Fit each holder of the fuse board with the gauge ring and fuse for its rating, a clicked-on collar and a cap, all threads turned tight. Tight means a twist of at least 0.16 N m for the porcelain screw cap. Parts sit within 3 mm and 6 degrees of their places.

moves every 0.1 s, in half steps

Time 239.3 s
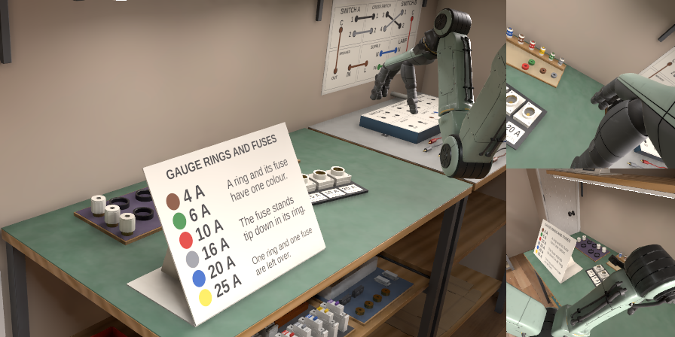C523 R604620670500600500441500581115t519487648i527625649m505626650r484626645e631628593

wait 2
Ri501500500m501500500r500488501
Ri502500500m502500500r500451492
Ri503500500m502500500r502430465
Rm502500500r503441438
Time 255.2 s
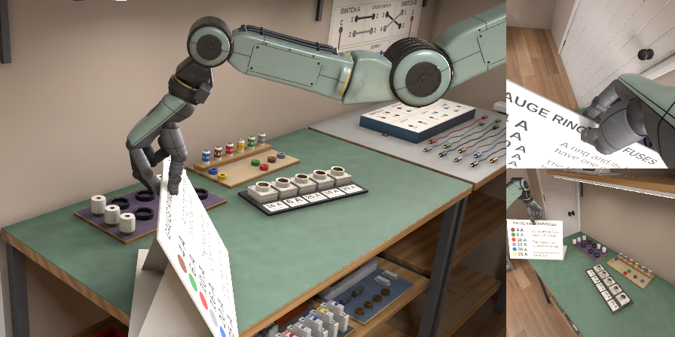C523 R469618501526597498404526505000t519547648i532561650m510564649r487552568e570561509

hold
Rt508527489i495486494m497486493
Rt503509497i498495498m499495498
Rt500499500i501500500m500500499
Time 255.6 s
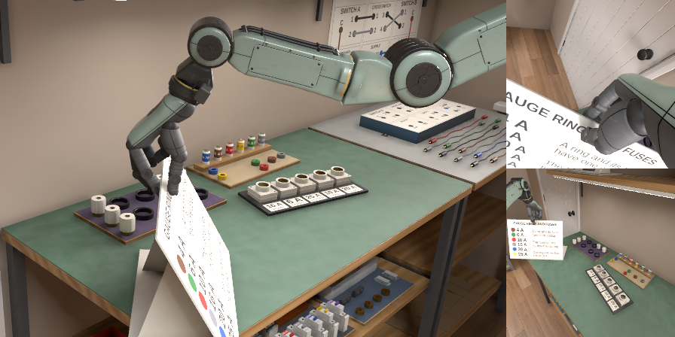C523 R469618501526597498403526505000t519547648i532561650m510564650r487552568e570562509

Ri501500500m500500499
R500500500t500499500i500500499m500500499
Ri499501500m500501500
Rt500498500i499503500m500502500
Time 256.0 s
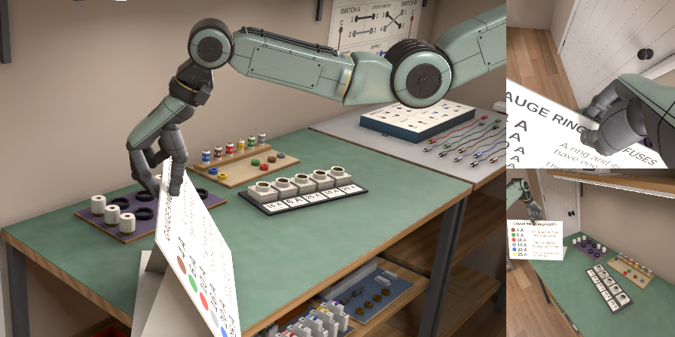C523 R469619501525597498403526505001t518545648i532563650m511566650r487552568e570562509

Rt501493500i500508499m500507500r500499503
Rt501490500i500516499m500511499r500499506
Rt501489501i499516499m498512500r500499506
Rt500489500i499512500m498510500r500499506
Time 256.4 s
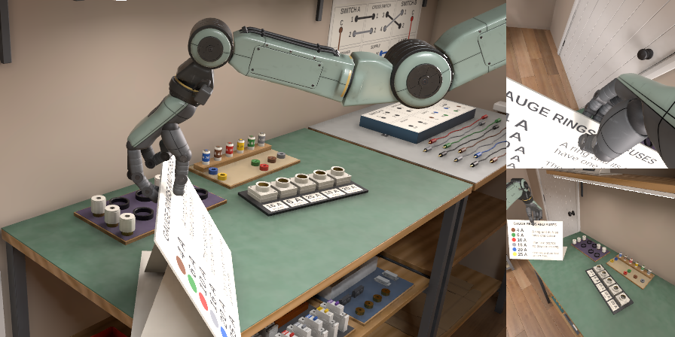C523 R470619501525597498403525505023t519535648i532578649m510577649r487551573e570562509

Rt500489500i499509500m498509500r500498505
Rt500488500i500509500m499509500r500498505
Ri500508500m500508500
Rt500496500
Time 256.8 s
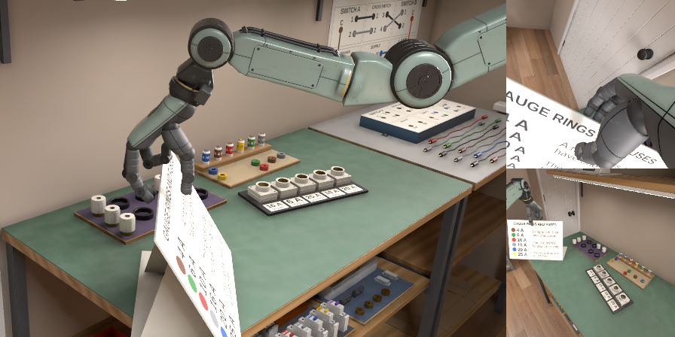C523 R470619501525597498403525505048t519522649i531589649m508589649r487548579e570562509

hold
hold
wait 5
R498496501
R492484500
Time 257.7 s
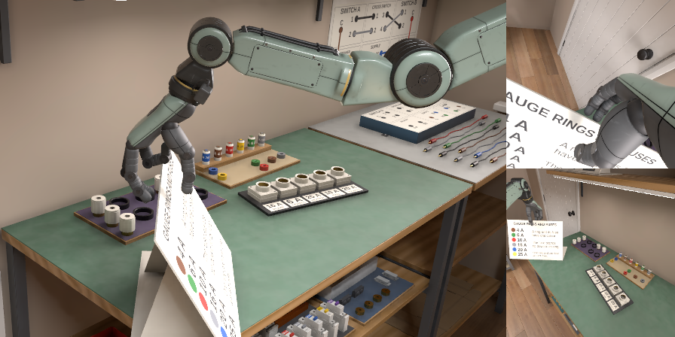C523 R469618501525597498403525505051t519521648i531591649m509591649r487548579e570562509

R485470498
R485456498502500508500
R489448499502500516500
R500452500502500520500
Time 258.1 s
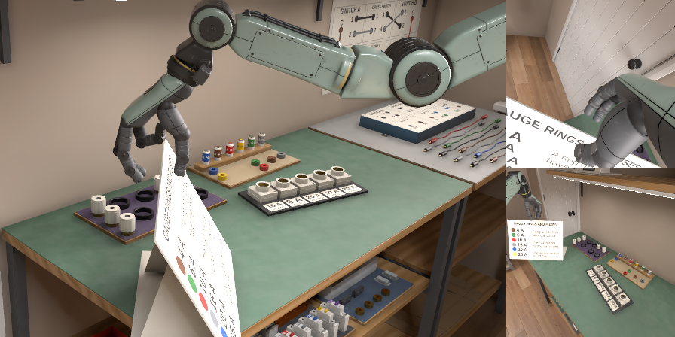C523 R466608501517598499402517506051t519521648i531591649m509591649r487548579e570561509

R508458500501500525500
R513464501501500525500
R509466502501500518500
R506470500501500512500
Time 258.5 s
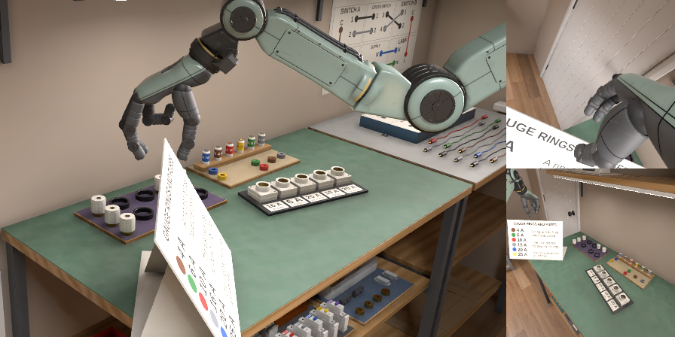C523 R467600501501600500400501506051t519521648i531591649m509591649r487548579e577572509

R502484499
hold
hold
hold
hold
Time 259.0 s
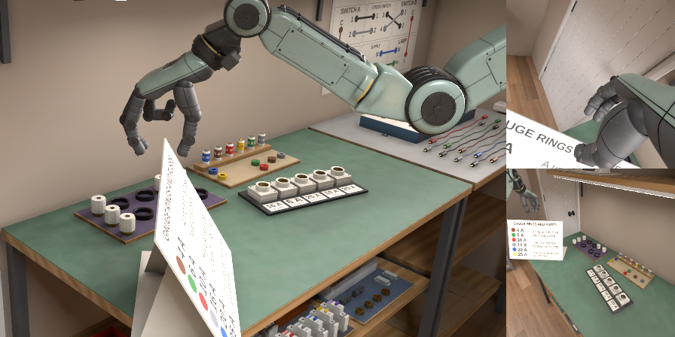C523 R467599501500600500400500506051t519521648i531591649m509591649r487548579e578573509

hold
Rt500499500i499502501m499499500
Rt500491502i497511503m498486493
Rt500479502i494523502m498467472
Rt500471499i493528498m500465456
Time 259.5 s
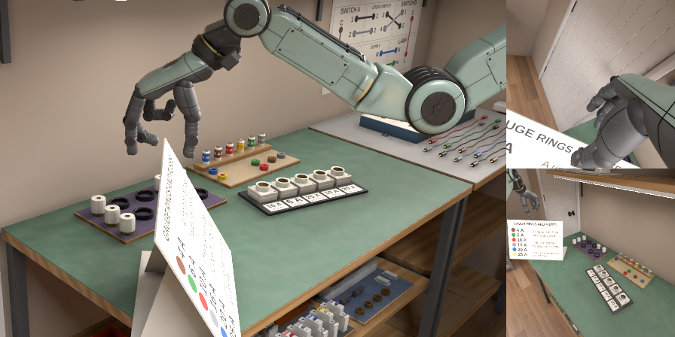C523 R467599501500600500400500506062t519506651i527610652m506565631r487548579e578573509

Rt501476497i493521496m501479453
Rt500486497i494511497m501494470
Rt500494499
Rm500500495
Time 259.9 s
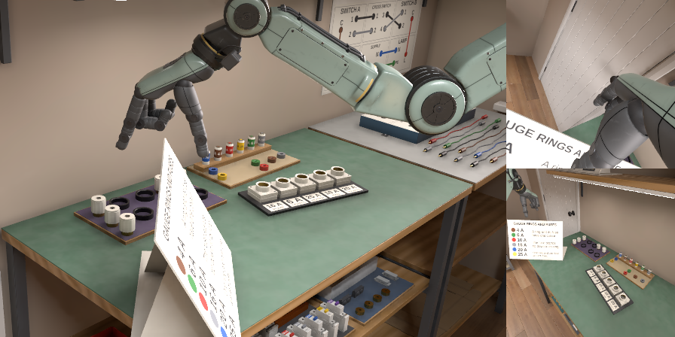C523 R467599501500600500400500506082t519487647i520624649m507553592r487548579e578573509

hold
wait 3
R500498500
Re498506501
Re496512501
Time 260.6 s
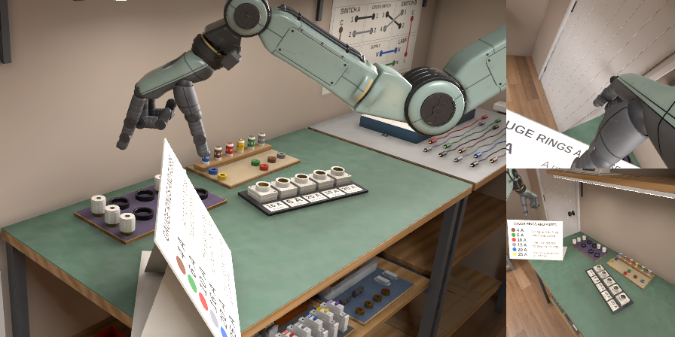C523 R467599501500600500400500506082t519487648i520623649m507553590r487548579e577573509

Re496514501
Re494514500
Re494518500
R502498499e492520500
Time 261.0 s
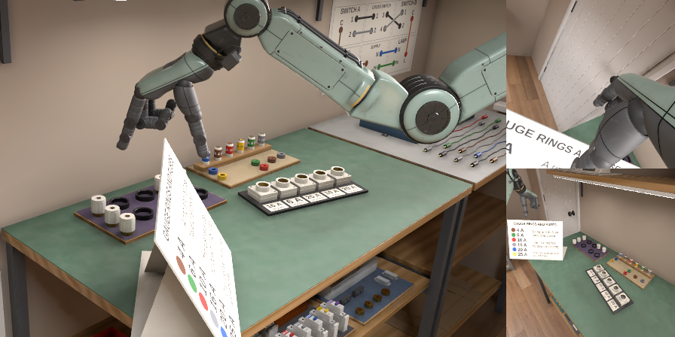C523 R467599501500600500400500506082t519487648i520623649m507553590r487548579e576577509

Re490520501
Re487520499
Re487522499
Re487522499
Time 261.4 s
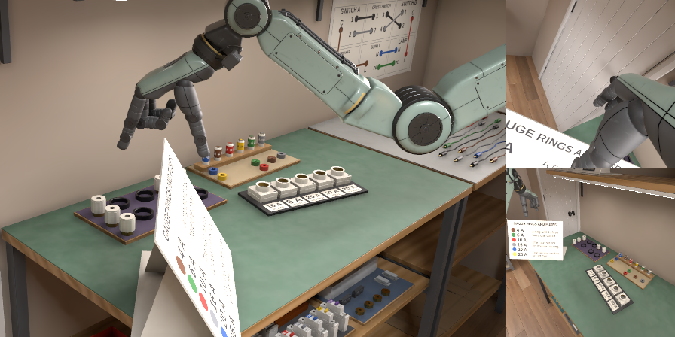C523 R467599501500600500400500506082t519487648i520623649m507553590r487548579e574582508

Re487520499
Re487520499
Re487520499
Re487520499
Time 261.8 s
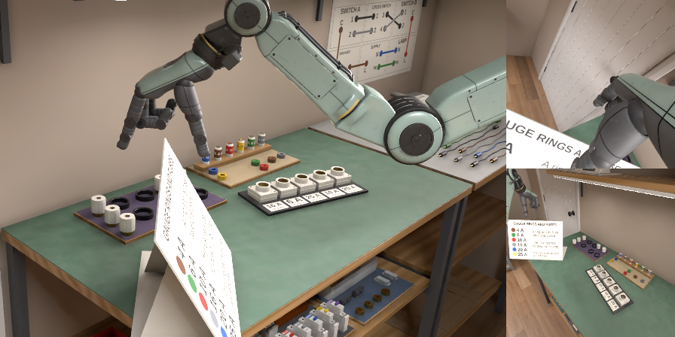C523 R467599501500600500400500506082t519487648i520623649m507553590r487548579e571587508

Re487520499
Re485518500
Re487518499
Re490516501
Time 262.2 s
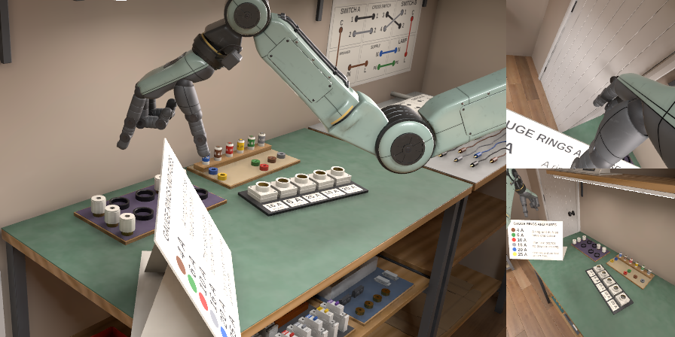C523 R467599501500600500400500506082t519487648i520623649m507553590r487548579e568591508

Re492512500
R498500501e492510500
Re494508502
R501502502
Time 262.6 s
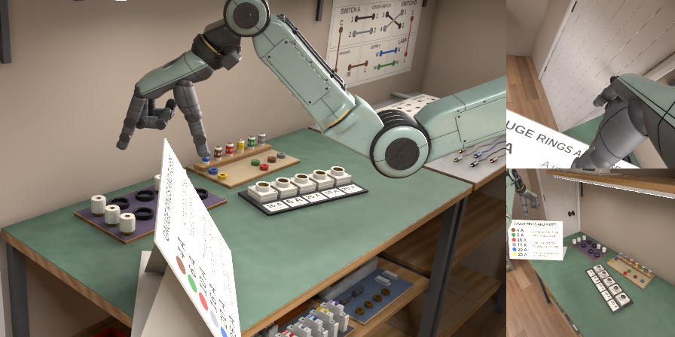C523 R467599501500600500400500506082t519487648i520623649m507553590r487548579e566593508

Re498506501
R502502499
hold
hold
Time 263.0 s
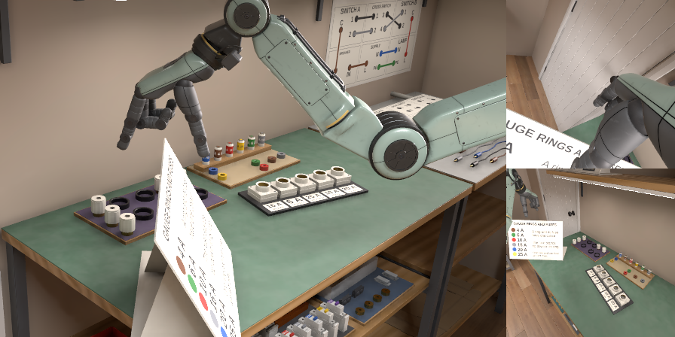C523 R467599501500600500400500506082t519487648i520623649m507553590r487548579e566594508

R500500500
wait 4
B500500497
B500500488
B500500474
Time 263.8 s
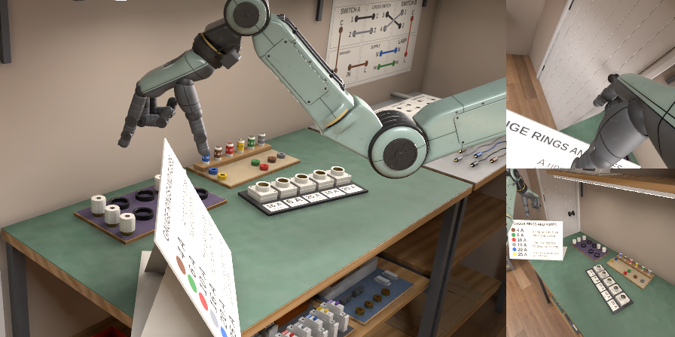C523 R467599506500600501400500508082t519487648i520623649m507553590r487548579e566594509

R500500506 B500500461
B500500452
B500500448
B500500450
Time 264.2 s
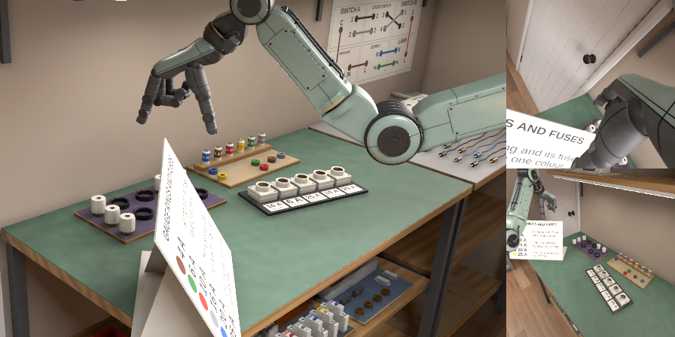C523 R470599533500600500402500521082t519487648i520623649m507553590r487548579e568594524

R502500499 B500500456
B500500466
B501500480
R498500497 B503500496
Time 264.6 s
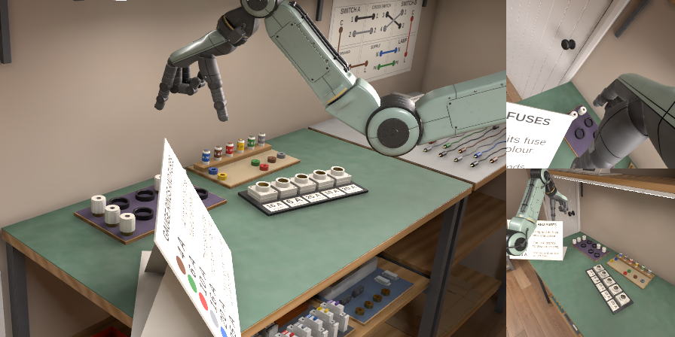C523 R474599555500600500405500531082t519487648i520623649m507553590r487548579e571594536

R497500495 B509500510
B520501522
R497502499500500500500 B531501533
R495506503 B541501540
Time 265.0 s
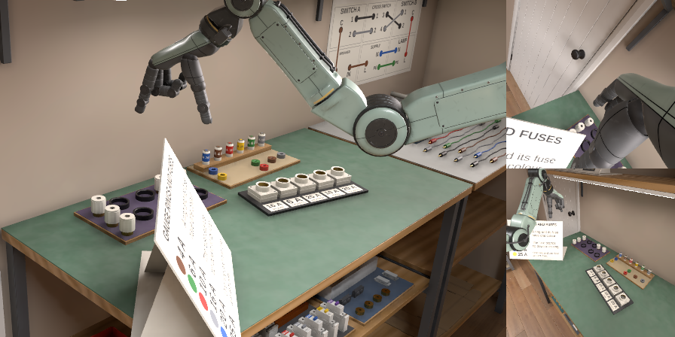C523 R464598545500600500403499523082t519487648i520623649m507553590r487548579e564594535

B548502548
B552502555
R498500494 B553503557
B552503556
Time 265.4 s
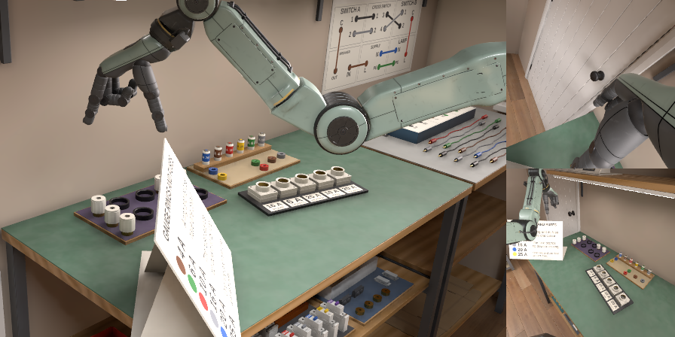C523 R444599525500600500400500506082t519487648i520623649m507553590r487548579e545594533

R501498497 B549502551
B542502543
B534501537
B523501525
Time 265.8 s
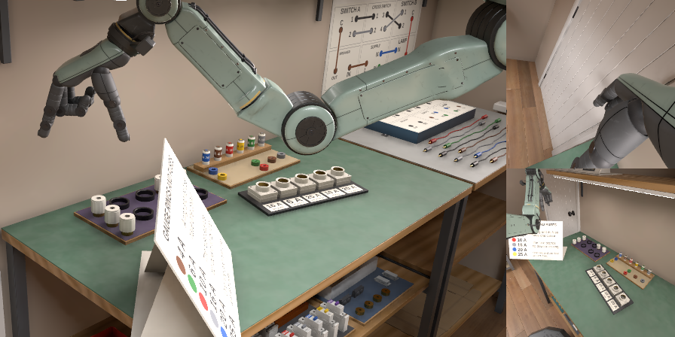C523 R431599510500600500400500493082t519487648i520623649m507553590r487548579e529594529

B511500512
R506496501
hold
R503498504
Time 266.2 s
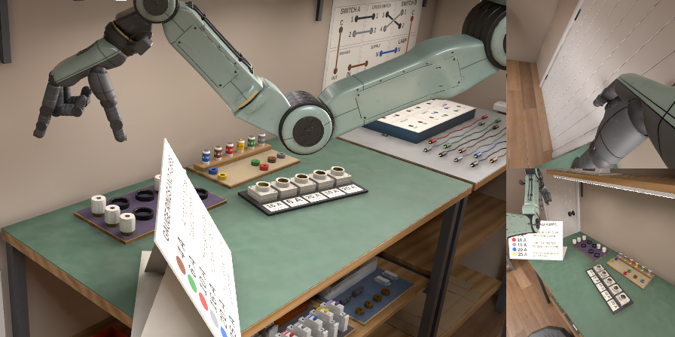C523 R431598509500600500400500492082t519487648i520623649m507553590r487548579e527594529

hold
hold
hold
R502498500
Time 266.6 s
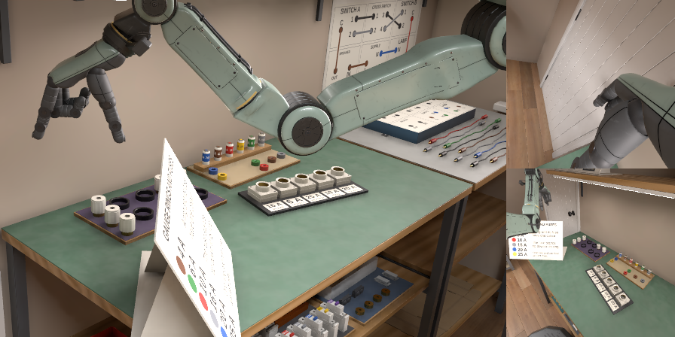C523 R430599509500600500400500492082t519487648i520623649m507553590r487548579e527594529

hold
hold
hold
hold
